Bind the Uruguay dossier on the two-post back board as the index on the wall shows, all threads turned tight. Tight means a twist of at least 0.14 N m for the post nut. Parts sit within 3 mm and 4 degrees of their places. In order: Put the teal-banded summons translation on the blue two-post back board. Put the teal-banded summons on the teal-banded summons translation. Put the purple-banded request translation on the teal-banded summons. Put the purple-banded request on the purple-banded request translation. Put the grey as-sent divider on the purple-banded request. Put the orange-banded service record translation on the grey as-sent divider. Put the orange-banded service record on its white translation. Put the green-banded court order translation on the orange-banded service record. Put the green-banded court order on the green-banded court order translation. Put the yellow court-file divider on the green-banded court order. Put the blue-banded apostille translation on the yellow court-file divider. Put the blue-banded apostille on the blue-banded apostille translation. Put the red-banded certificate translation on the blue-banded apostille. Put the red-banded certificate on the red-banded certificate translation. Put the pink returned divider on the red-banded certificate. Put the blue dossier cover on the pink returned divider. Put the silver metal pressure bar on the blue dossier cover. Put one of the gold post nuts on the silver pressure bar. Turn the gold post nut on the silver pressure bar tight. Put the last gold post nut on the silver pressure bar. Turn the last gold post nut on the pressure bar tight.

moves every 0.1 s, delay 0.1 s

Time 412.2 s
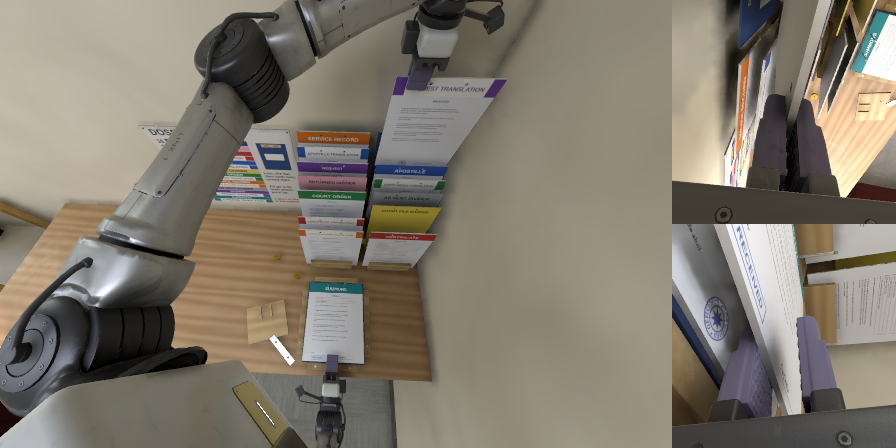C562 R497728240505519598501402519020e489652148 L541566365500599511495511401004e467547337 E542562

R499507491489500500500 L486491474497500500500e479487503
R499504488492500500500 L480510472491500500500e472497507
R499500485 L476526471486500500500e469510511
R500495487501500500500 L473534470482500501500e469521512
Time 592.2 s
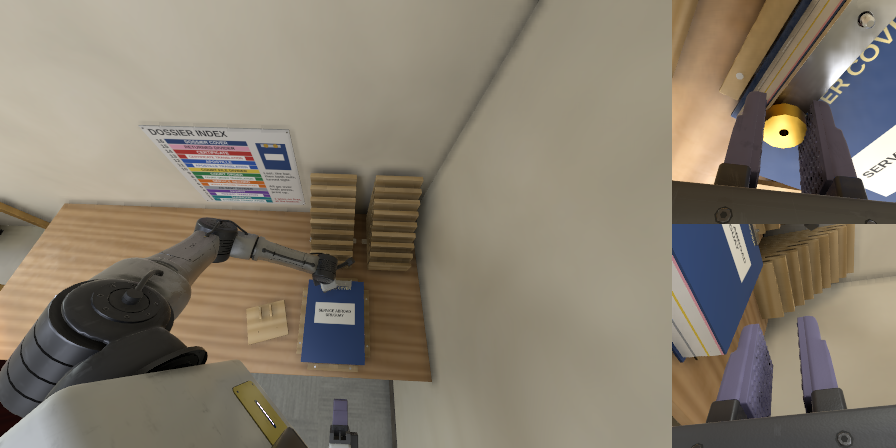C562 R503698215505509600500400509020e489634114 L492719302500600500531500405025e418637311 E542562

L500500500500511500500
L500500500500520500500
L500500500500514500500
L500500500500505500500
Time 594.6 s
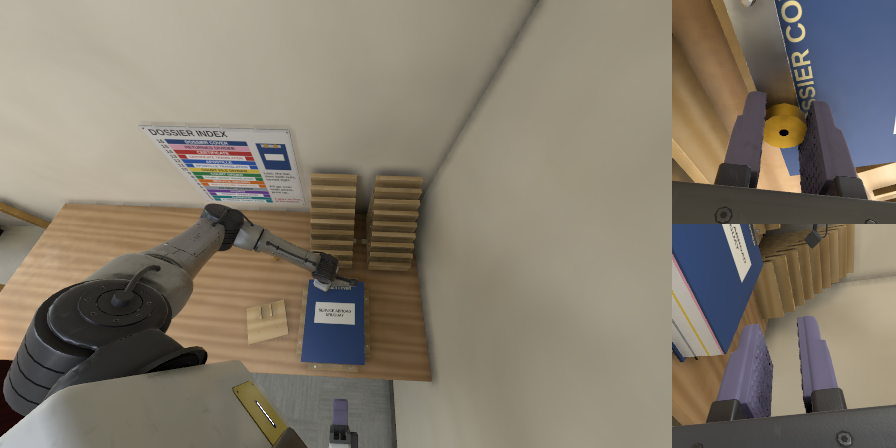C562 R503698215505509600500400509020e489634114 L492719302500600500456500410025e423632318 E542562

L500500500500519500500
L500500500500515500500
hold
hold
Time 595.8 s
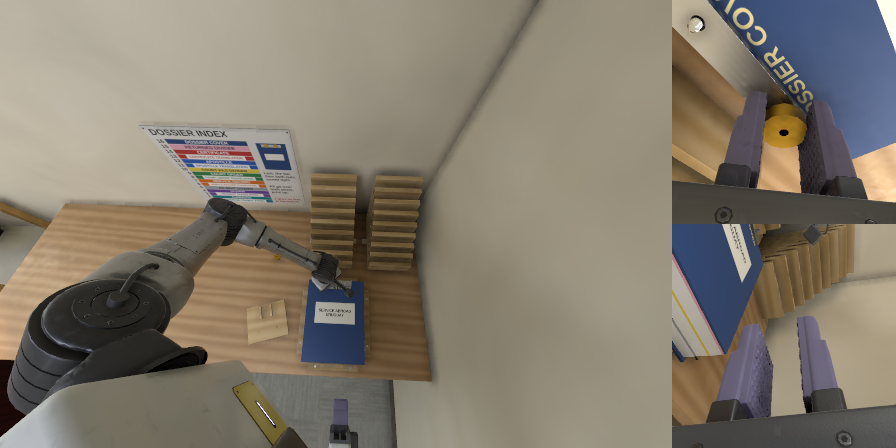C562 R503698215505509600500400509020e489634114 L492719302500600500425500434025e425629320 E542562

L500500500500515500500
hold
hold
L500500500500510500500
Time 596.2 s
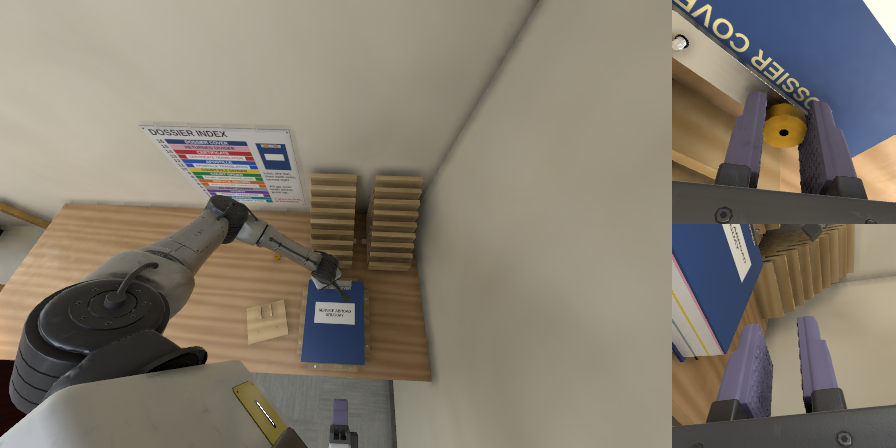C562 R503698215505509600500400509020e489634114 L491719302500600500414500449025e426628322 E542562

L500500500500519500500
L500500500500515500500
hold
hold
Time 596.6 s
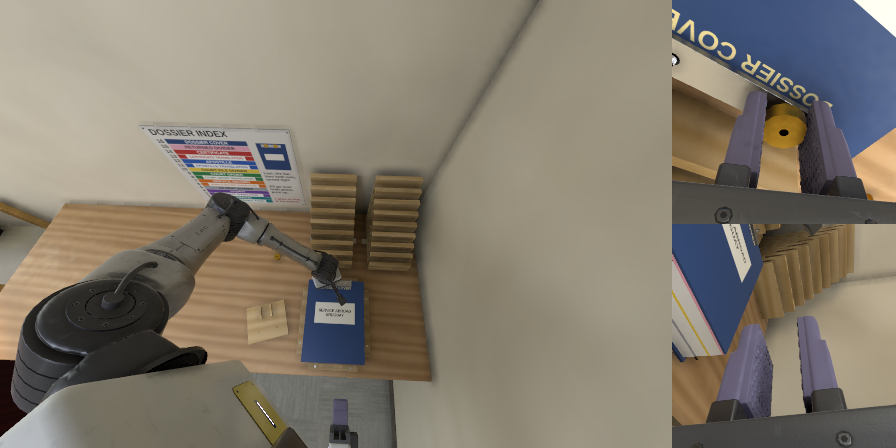C562 R503698215505509600500400509020e489634114 L491719302500600500406500465025e427627323 E542562

L500500500500511500500e504495505
L500500500500520500500
L500500500500514500500
L500500500500505500500
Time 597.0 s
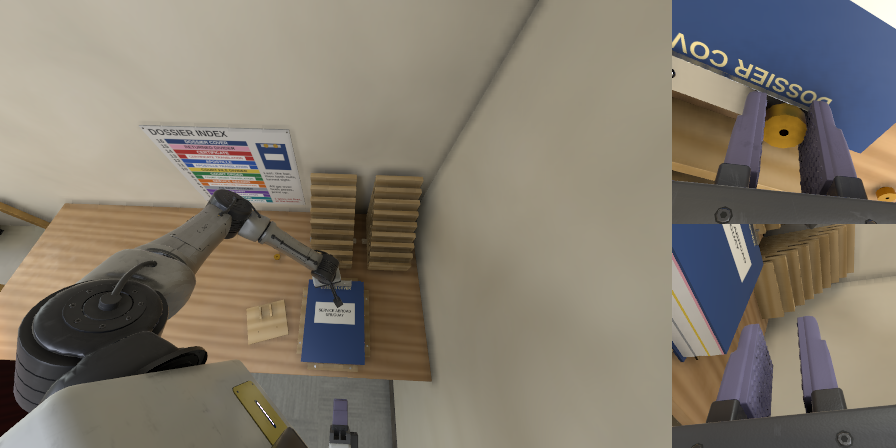C562 R503698215505509600500400509020e489634114 L491719302500600500402500480025e429625324 E542562

hold
hold
L500500500500510500500
L500500500500519500500
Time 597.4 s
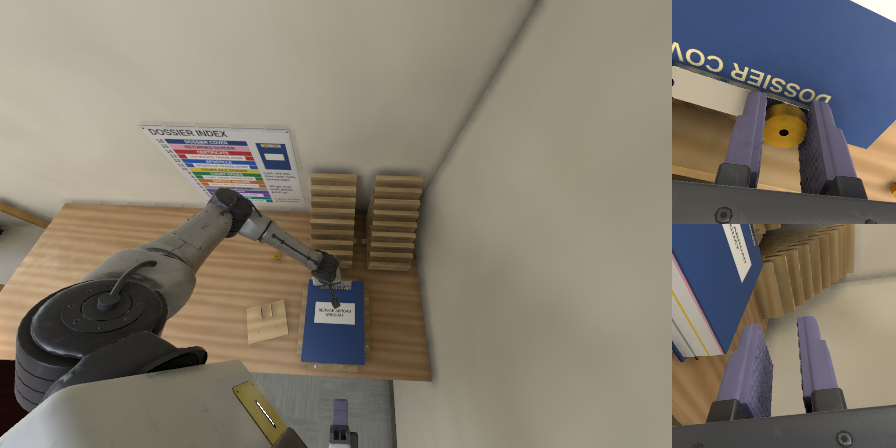C562 R503698215505509600500400509020e489634114 L491719302500600500401500485025e429625325 E542562

L500500500500515500500
hold
hold
L500500500500511500500
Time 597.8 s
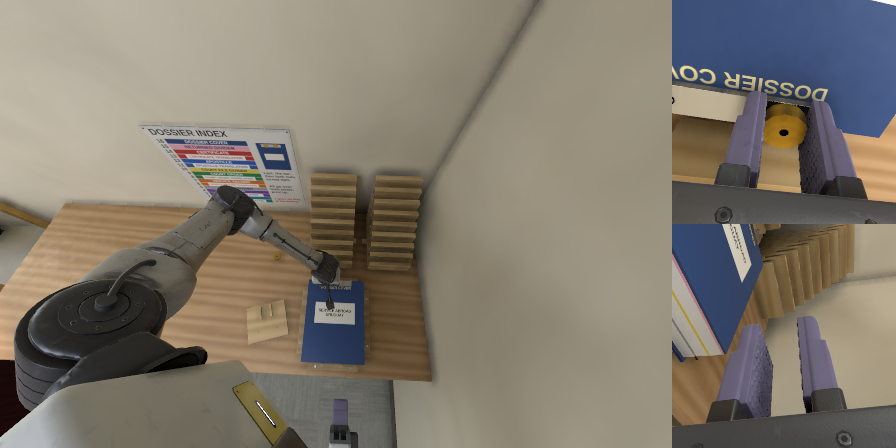C562 R503698215505509600500400509020e489634114 L491719302500600500400500504025e430624326 E542562

L500500500500520500500
L500500500500514500500
L500500500500505500500
hold
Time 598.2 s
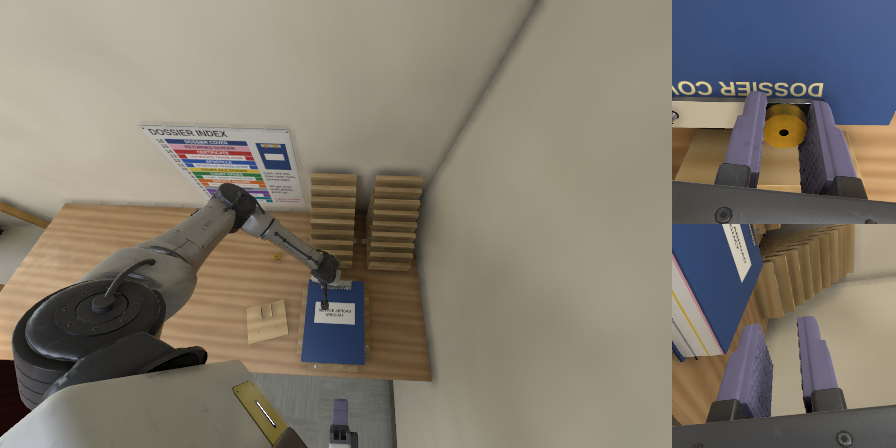C562 R503698215505509600500400509020e489634114 L491719302500600500402500522025e432623327 E542562

hold
L500500500500510500500
L500500500500519500500
L500500500500515500500
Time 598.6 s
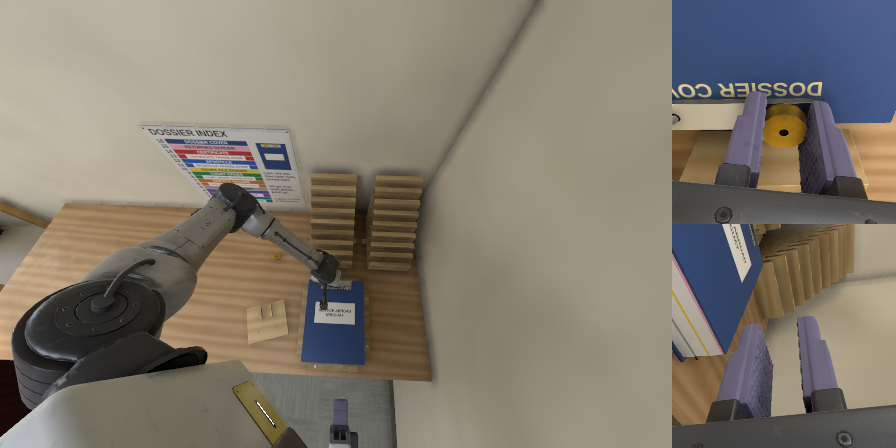C562 R503698215505509600500400509020e489634114 L491719302500600500404500529025e432622327 E542562

hold
hold
L500500500500511500500
L500500500500520500500
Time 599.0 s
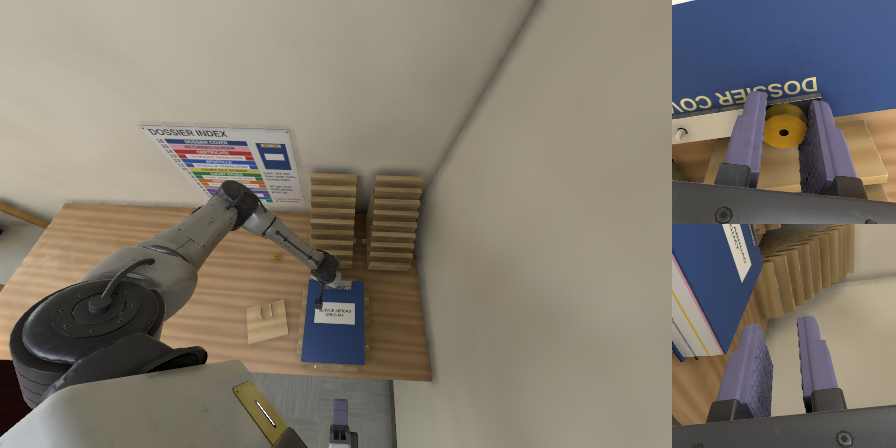C562 R503698215505509600500400509020e489634114 L491719302500600500409500541025e433621328 E542562

L500500500500514500500
hold
L500500500500501500500
hold
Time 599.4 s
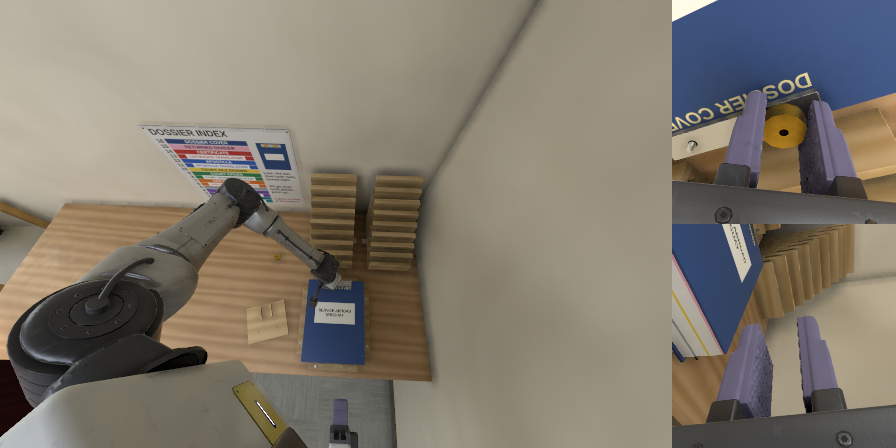C562 R503698215505509600500400509020e489634114 L491719302500600500418500557025e435620329 E542562

hold
L500500500500510500500
L500500500500519500500
L500500500500515500500
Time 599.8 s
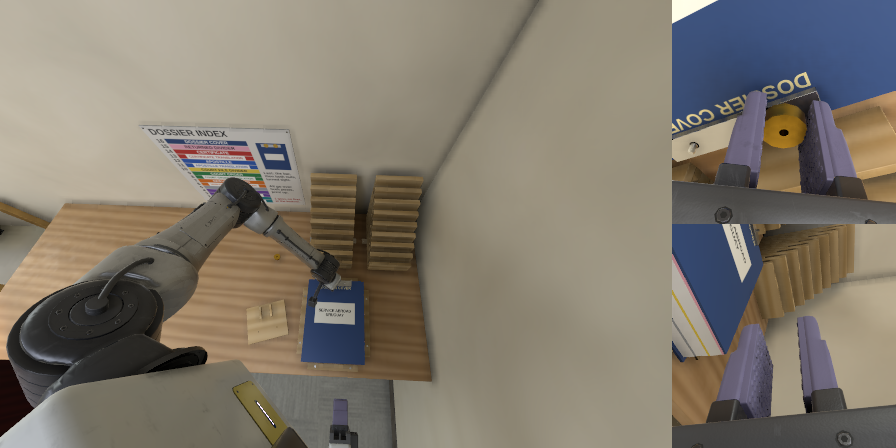C562 R503698215505509600500400509020e489634114 L491719302500600500422500562025e436620329 E542562

hold
hold
L500500500500511500500
L500500500500520500500
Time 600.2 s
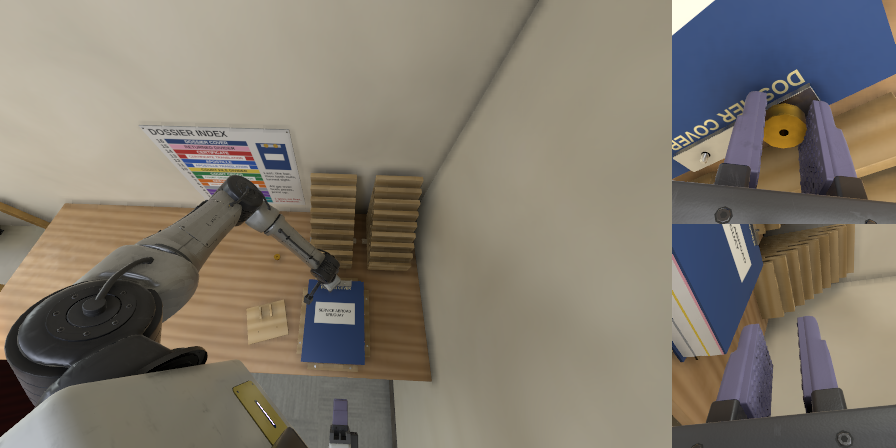C562 R503698215505509600500400509020e489634114 L491719302500600500431500572025e437619329 E542562

L500500500500514500500
L500500500500505500500
hold
hold
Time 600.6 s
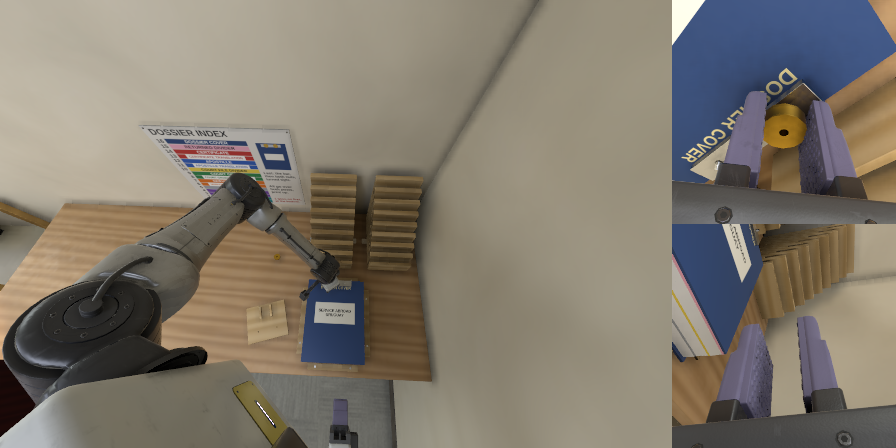C562 R503698215505509600500400509020e489634114 L491719302500600500446500584025e439617330 E542562

L500500500500510500500e507495503
L500500500500519500500
L500500500500515500500
hold
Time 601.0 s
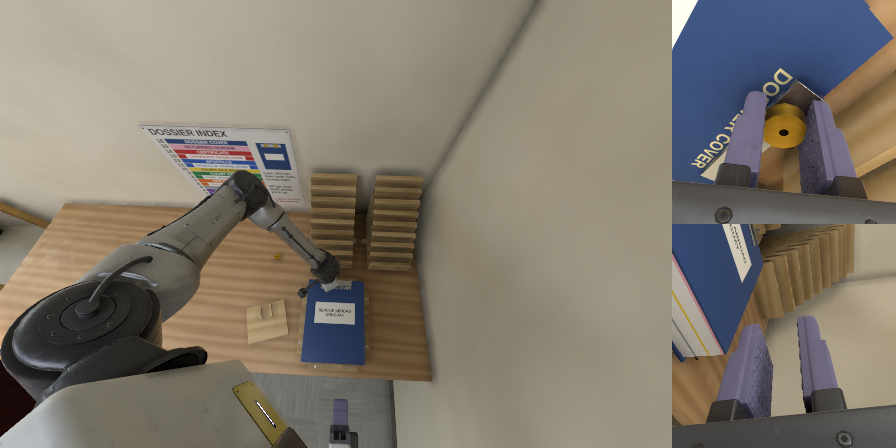C562 R503698215505509600500400509020e489634114 L491719302500600500455500589025e441615331 E542562

hold
L500500500500511500500
L500500500500520500500
L500500500500515500500
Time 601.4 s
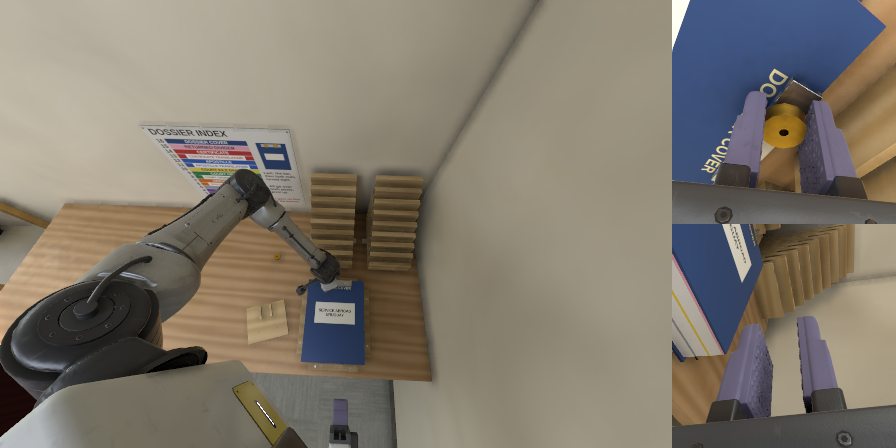C562 R503698215505509600500400509020e489634114 L491719302500600500469500595025e442615332 E542562

hold
hold
L500500500500510500500
L501500500500519500500
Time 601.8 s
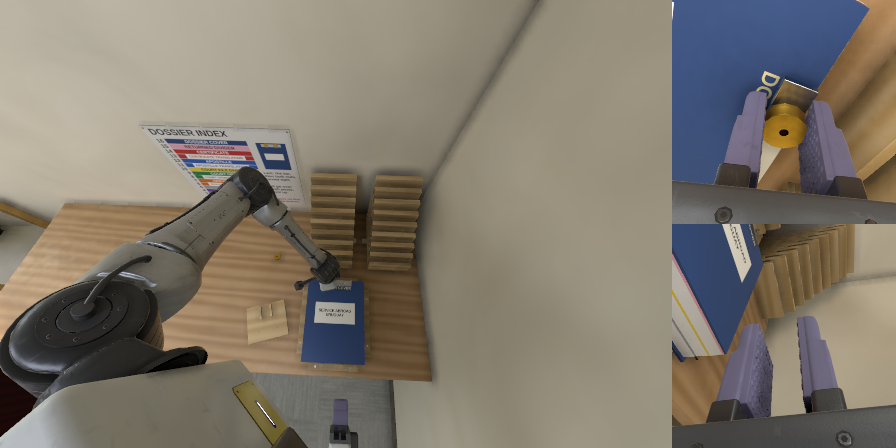C562 R503698215505509600500400509020e489634114 L491719302500600500481500598025e444614332 E542562

L501500500500515500500
hold
hold
L501500500500511500500
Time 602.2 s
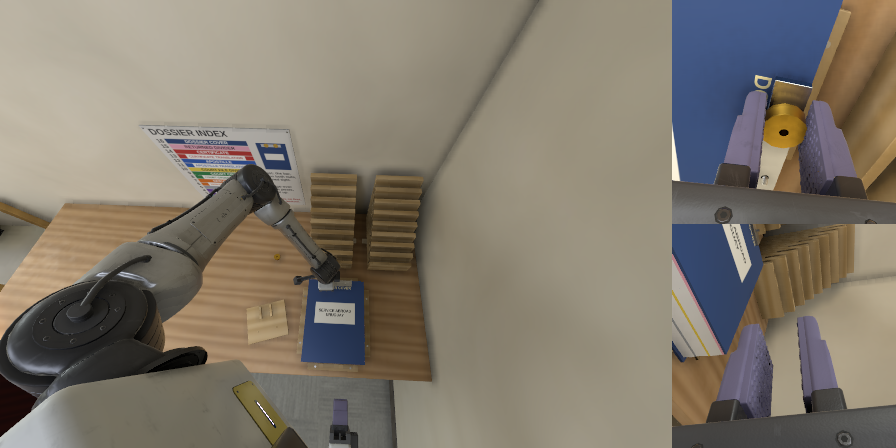C562 R503698215505509600500400509020e489634114 L491719302500600500500500600025e446612333 E542562

L501500500500520500500
L501500500500515500500
hold
hold
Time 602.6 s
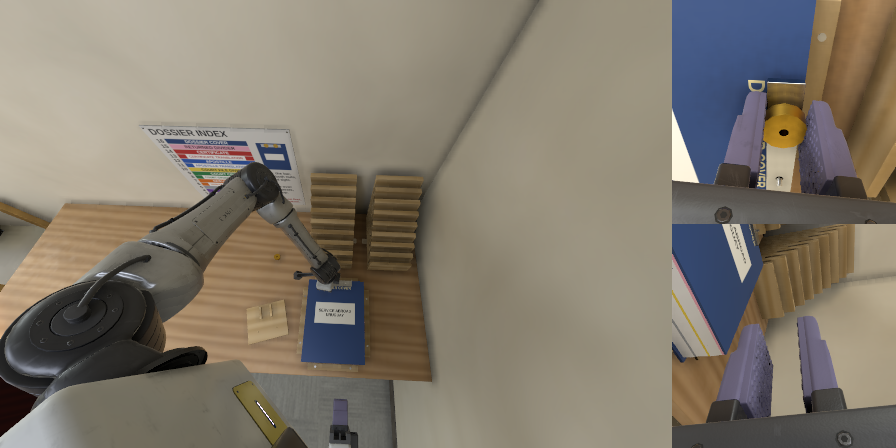C562 R503698215505509600500400509020e489634114 L491719302500600500519500598025e449610333 E542562

L501500500500510500500
L501500500500519500500
L501500500500515500500
hold
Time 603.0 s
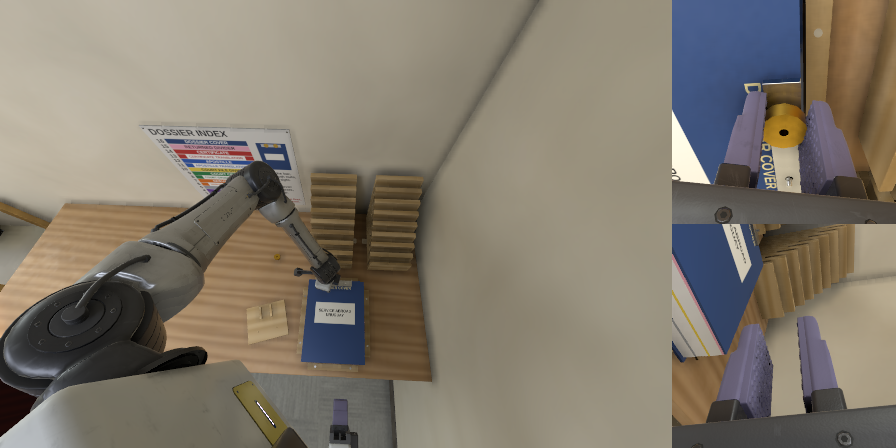C562 R503698215505509600500400509020e489634114 L491719302500600500529500596025e451609334 E542562

hold
L501500500500511500500
L501500500500520500500
L501500500500515500500
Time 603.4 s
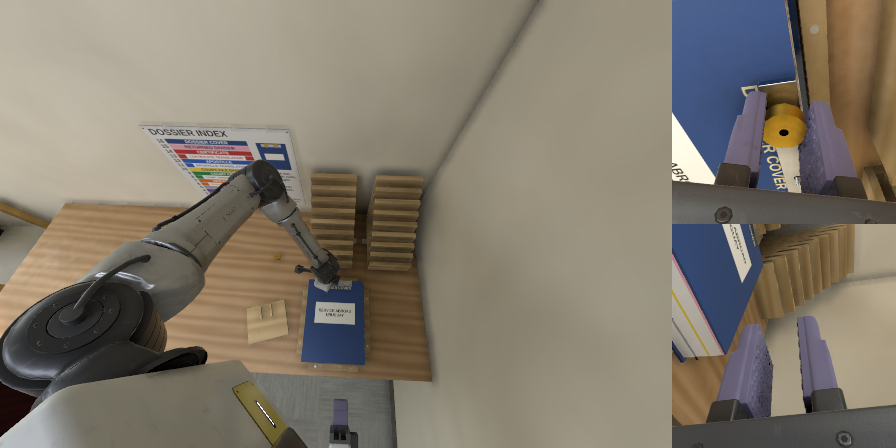C562 R503698215505509600500400509020e489634114 L491719302500600500543500590025e453608334 E542562

hold
hold
L500500500500501500510
L500500500500501500509
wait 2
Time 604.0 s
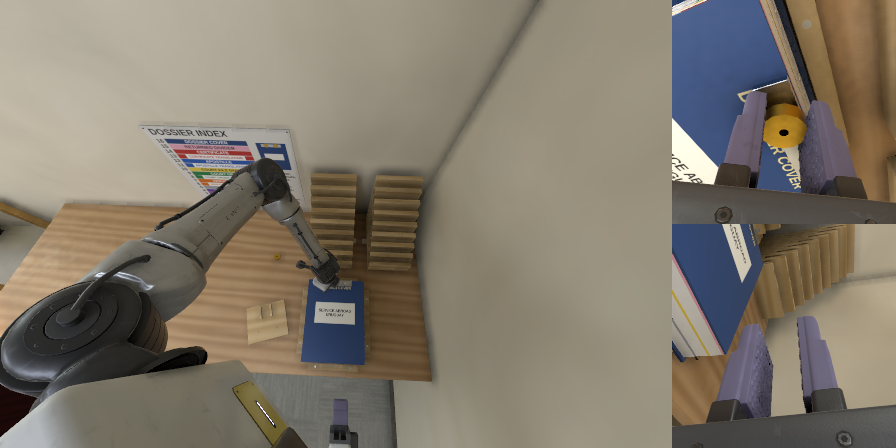C562 R503698215505509600500400509020e489634114 L491719302500600500554500584025e455607334 E542562

hold
L500500500
L500500500500496500500
L500500500500477500500
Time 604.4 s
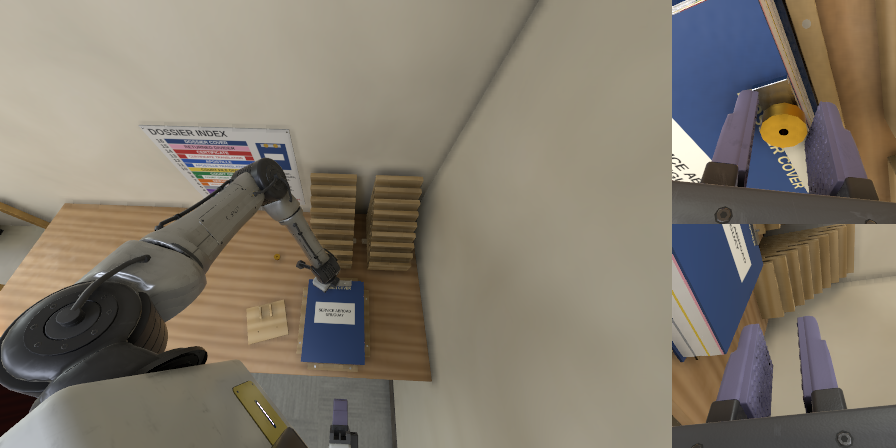C562 R503698215505509600500400509020e489634114 L492719302500600500555500584034e455607334 E542562

L500500500500458500500
L499500499500459500500
L500500500500469500466
L500500500500480500500
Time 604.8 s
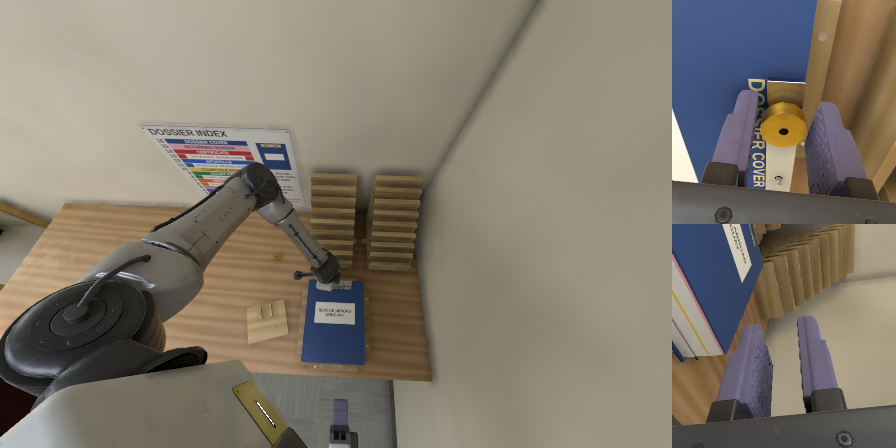C562 R503698215505509600500400509020e489634114 L491719302500600500511500599034e448611333 E542562

L500500500500488500500
hold
hold
hold
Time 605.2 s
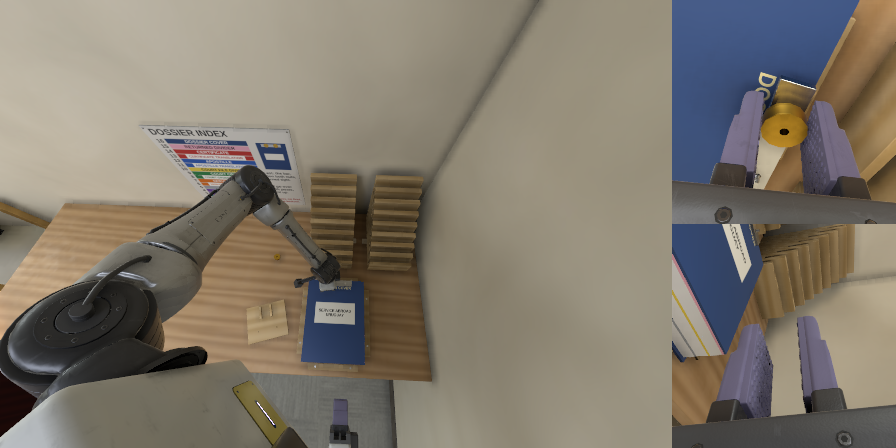C562 R503698215505509600500400509020e489634114 L491719302499600500490500599027e445613332 E542562

hold
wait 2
L501500500500523499500
L501500500500545499500
L501500500500550500500
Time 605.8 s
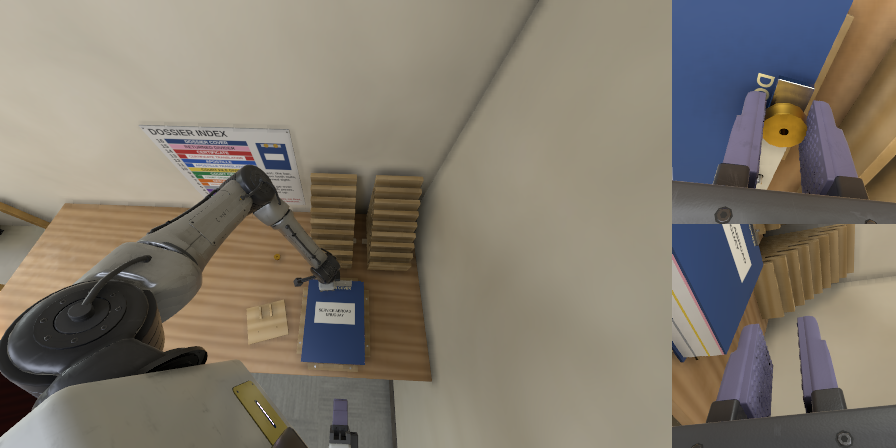C562 R503698215505509600500400509020e489634114 L491719302500600500503500600026e447612333 E542562

L499500500500543501500
L499500500500526500500
L500500500500510500500
hold
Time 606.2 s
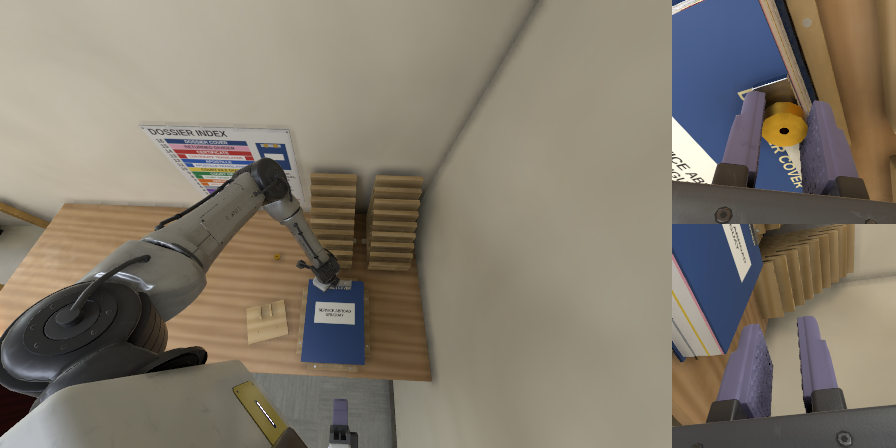C562 R503698215505509600500400509020e489634114 L492719302500600500557500582026e455607334 E542562

L500500500
L500500500500499500510
L500500500500499500508
hold
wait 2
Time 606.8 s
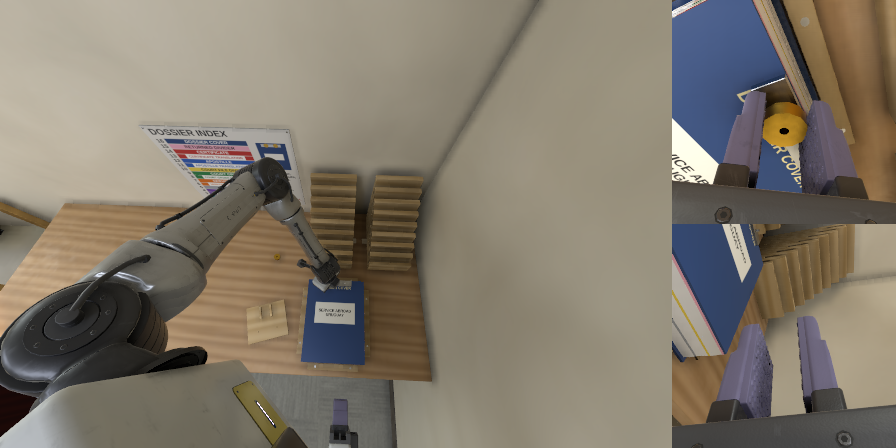C562 R503698215505509600500400509020e489634114 L492719302500600500559500581026e456606334 E542562

L500500500500500500500
L500500500500496500500
L500500500500477500500
L500500500500457500500
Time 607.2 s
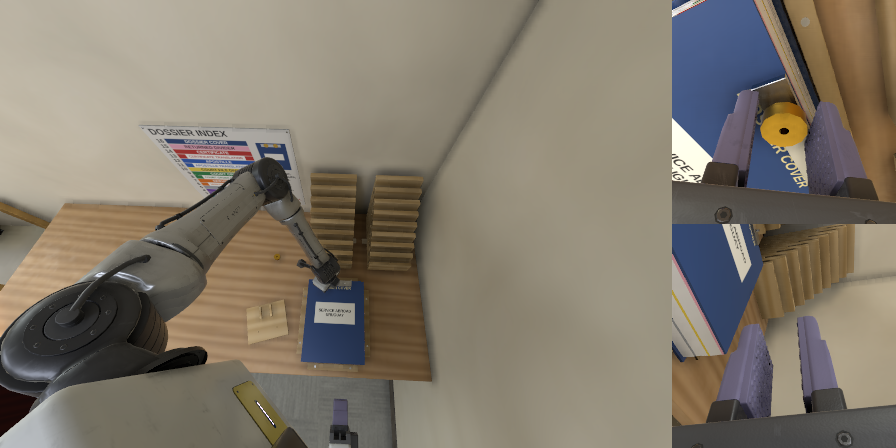C562 R503698215505509600500400509020e489634114 L492719302500600500557500582034e455607334 E542562

L499500500500451500500
L499500500500457500466
L500500500500471500500
L500500500500484500500
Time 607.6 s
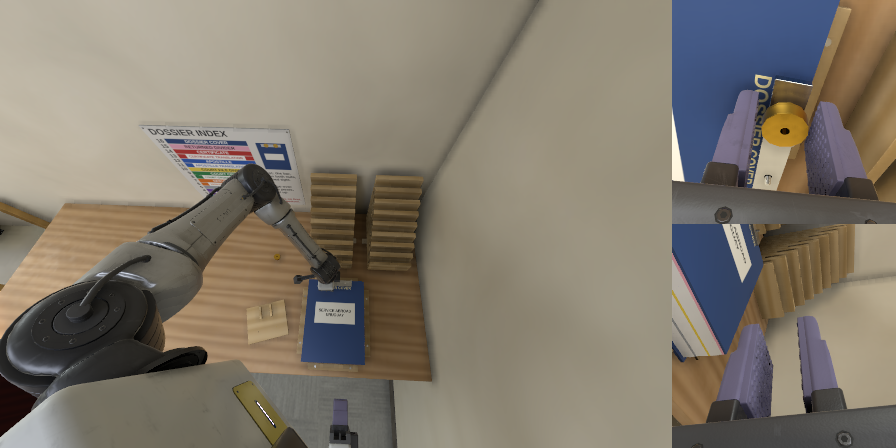C562 R503698215505509600500400509020e489634114 L492719302500600500496500600034e446612333 E542562

hold
hold
L500500500500500500500
hold
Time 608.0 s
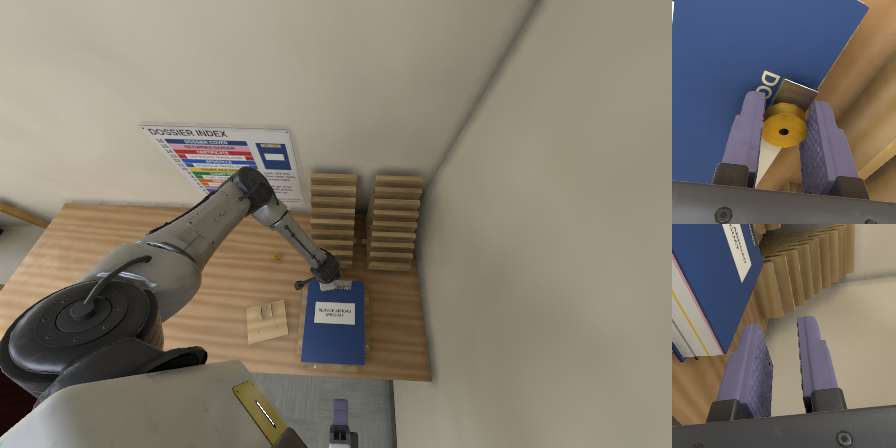C562 R503698215505509600500400509020e489634114 L491719302500600500482500598026e444613332 E542562

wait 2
L501500500500523500500
L501500500500545500500
L501500500500550500500
L500500500500545500500
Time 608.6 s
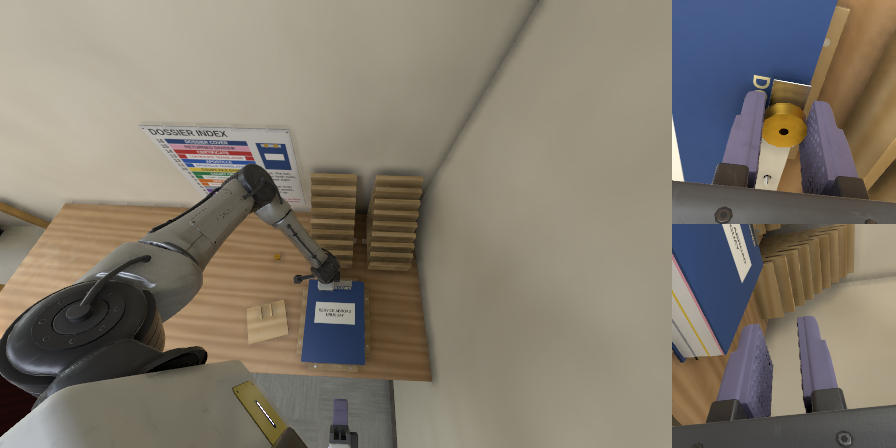C562 R503698215505509600500400509020e489634114 L492719302500600500503500600026e448611333 E542562

L499500500500528500500
hold
hold
L500500500500500500510
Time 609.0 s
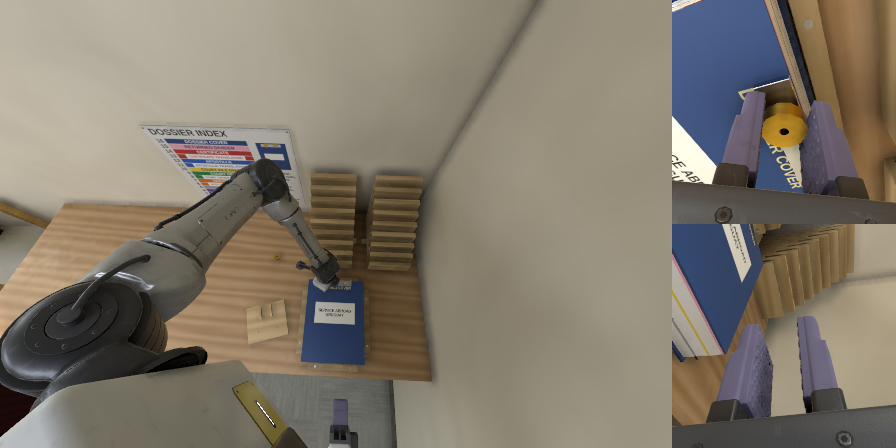C562 R503698215505509600500400509020e489634114 L492719302500600500552500585026e454607334 E542562

L500500500500500500507
hold
hold
hold
hold
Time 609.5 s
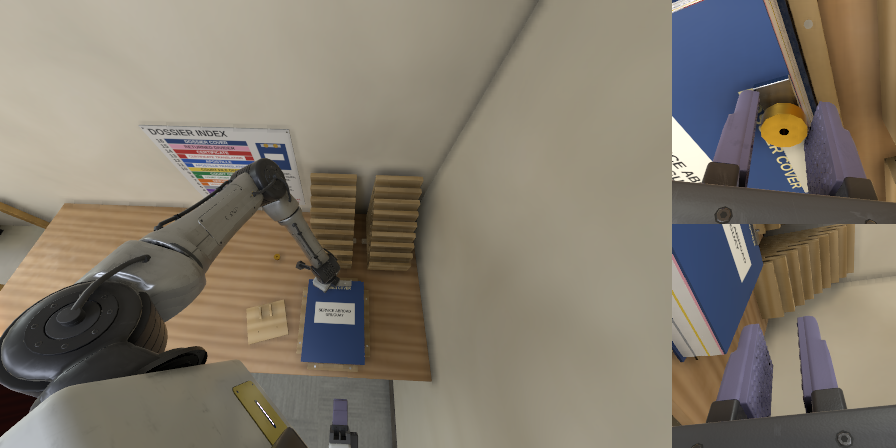C562 R503698215505509600500400509020e489634114 L492719302500600500552500585033e454607334 E542562

L500499500500500500511
L500496500500498500500
L500491500500494500500
L498486502500482500500
L495483503500470500500
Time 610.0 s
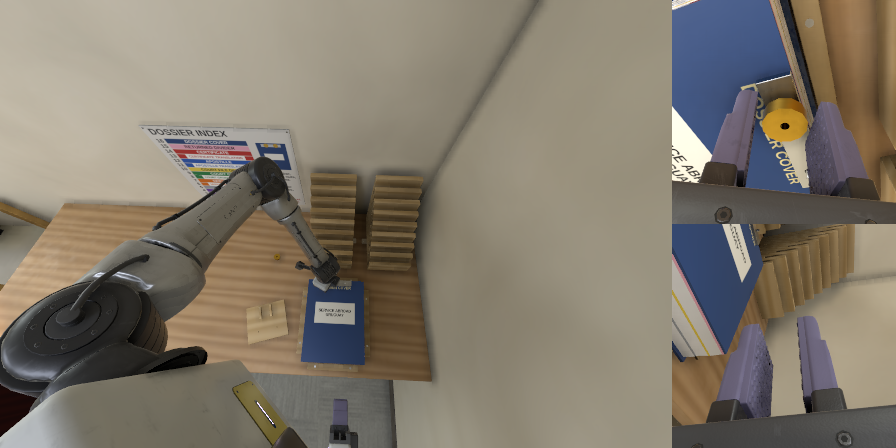C562 R503698215505509600500400509020e489634114 L491717302500600500549500587039e453606334 E542562

L487487506500459500500
L481493509500452500500
L476498512500449500500
L475500513500448500500
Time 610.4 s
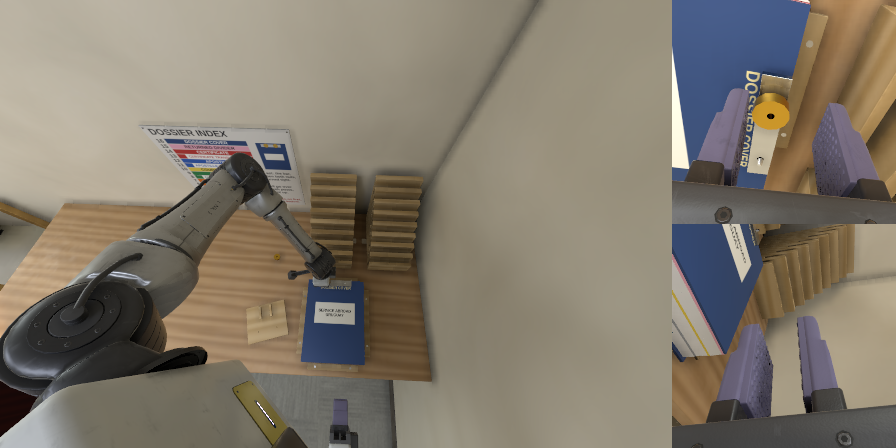C562 R503698215504509600500400509020e489634114 L487711304500600500494500600044e439607336 E542562

L474500513500449500500
L474500513500449500500
L474501513500449500500
L474501513500448500500
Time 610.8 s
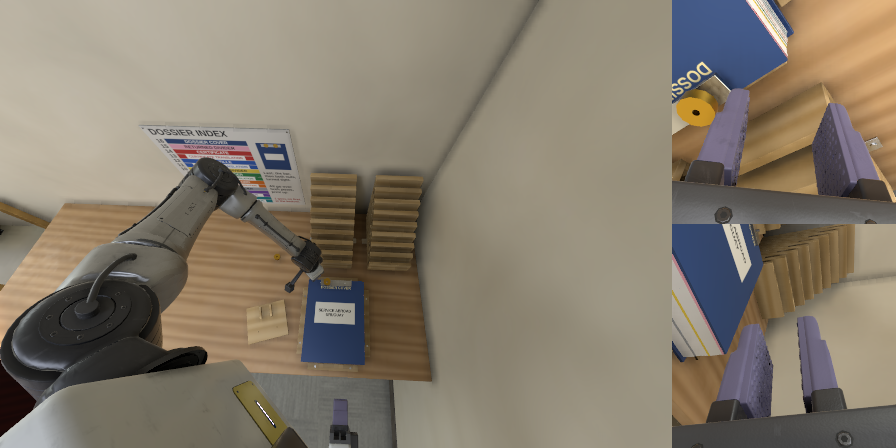C562 R503698215504509600500400509020e489634114 L476711310500600500426500567044e421609334 E542562

L474501514500448500500
L474501514500449500500
L474501513500449500500
L474500513500448500500
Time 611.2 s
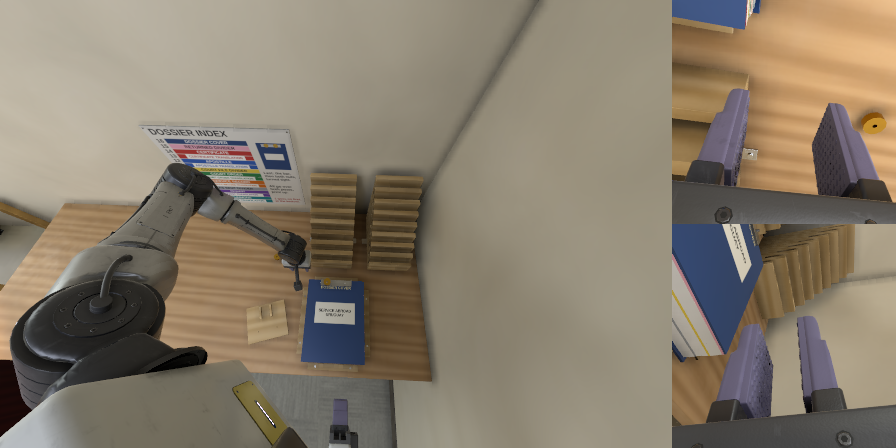C562 R503698215504509600500400509020e489634114 L464712316500600500400500496044e407609330 E542562

L474500513500449500500e478494493
L475501513501449500500e480492494
L475501514500449500500
L474500513500449500500
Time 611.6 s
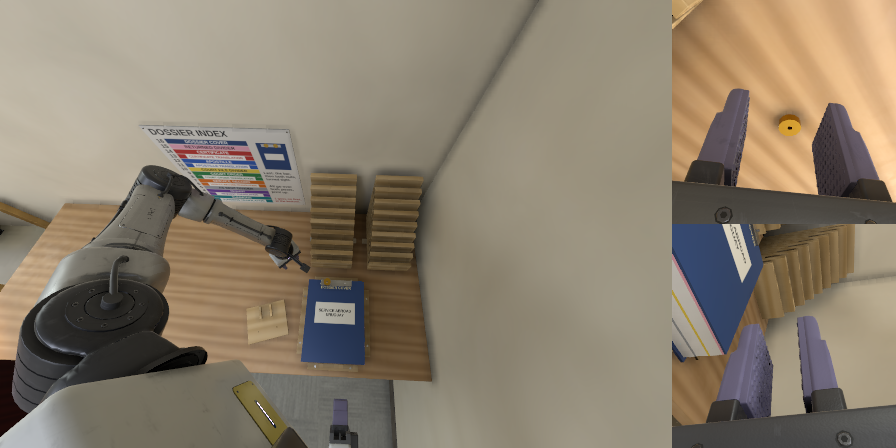C562 R503698215505509600500400509020e489634114 L453712322500600500432500427044e397606327 E542562

L474500513500448500500
L475501513500449500500
L476506513500453500500
L477512512500460500500
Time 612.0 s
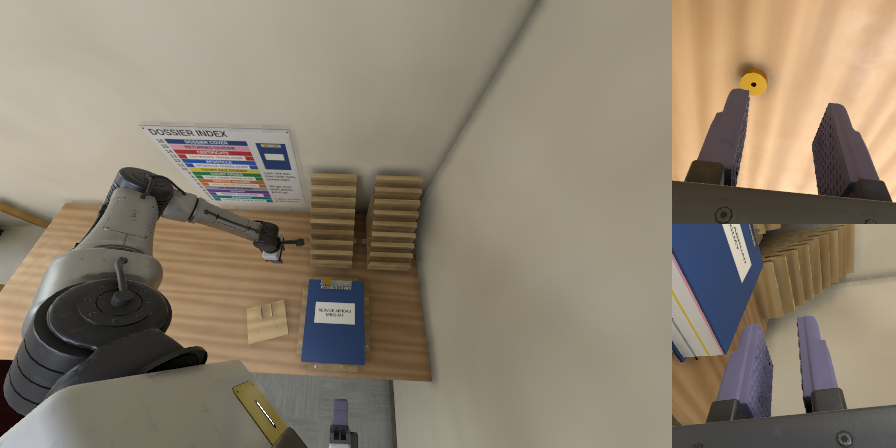C562 R503698215505509600500400509020e489634114 L443712327500600500493500400044e389604323 E542562

L483523508500473500500
L488532506500485500500
L493530504500494500500
L495521502
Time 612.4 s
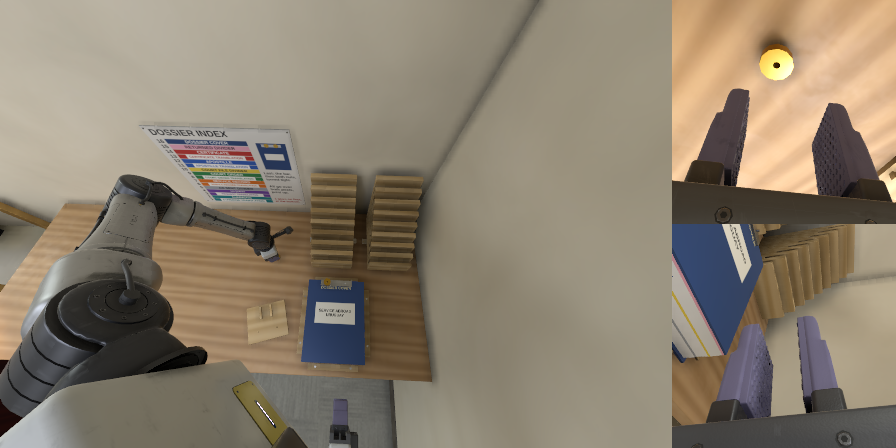C562 R503698215505509600500400509020e489634114 L434722332500600500545500411044e389608320 E542562

L497510501
hold
hold
L502503501500503500500
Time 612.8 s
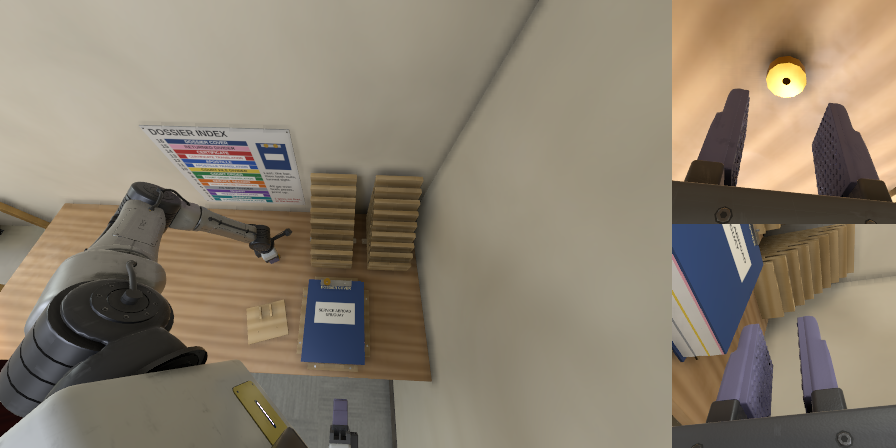C562 R503698215505509600500400509020e489634114 L433727332500600500546500411044e390612320 E542562

L504507503500507500500
L506511503500509500500
L506515503500509500500
L504516502500507500500e514511501
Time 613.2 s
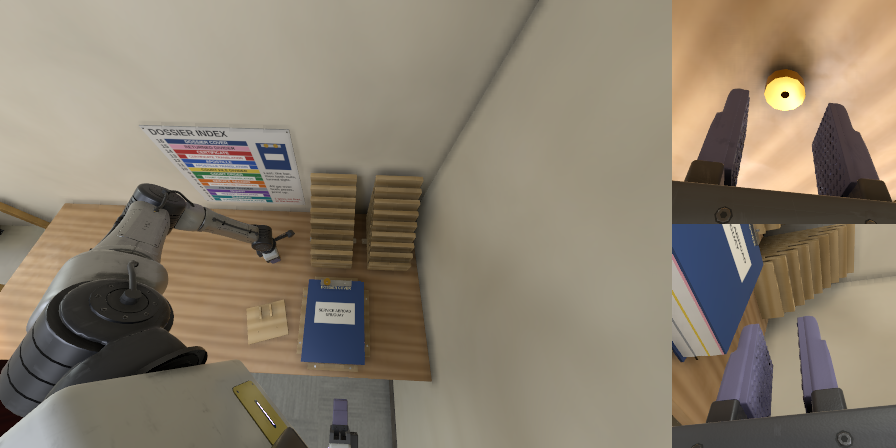C562 R503698215505509600500400509020e489634114 L434730333500600500538500407044e393614320 E542562

L502514501500504500500
L500509501
L499505500500500500460
L500502499500500500460
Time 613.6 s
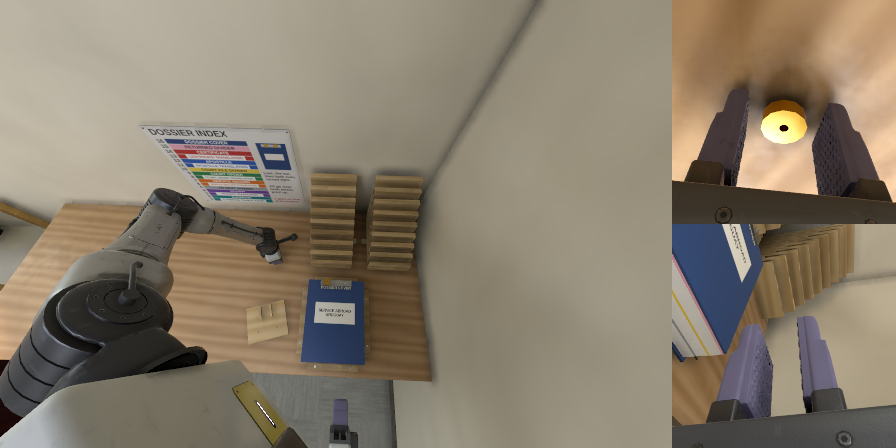C562 R503698215505509600500400509020e489634114 L435736334500600500531500405044e398618320 E542562

L501501500500500500460
hold
L500500500500500500460
L499500500500500500466
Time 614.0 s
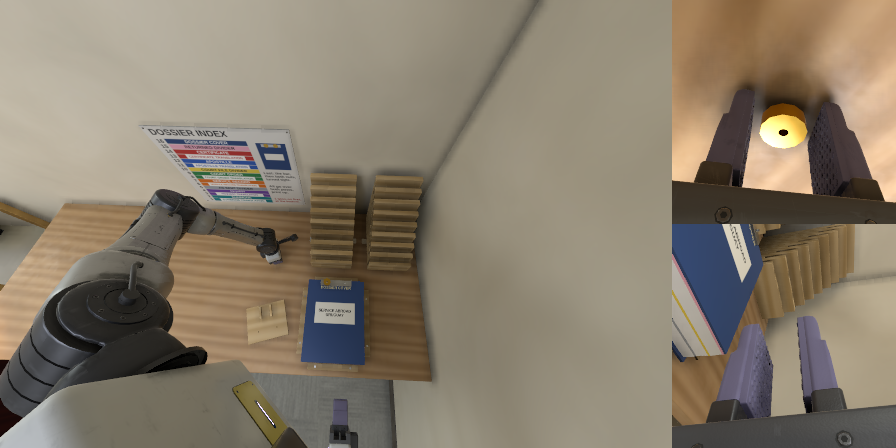C562 R503698215505509600500400509020e489634114 L435736334500600500531500405034e398619319 E542562

hold
hold
L500499500
L500493500
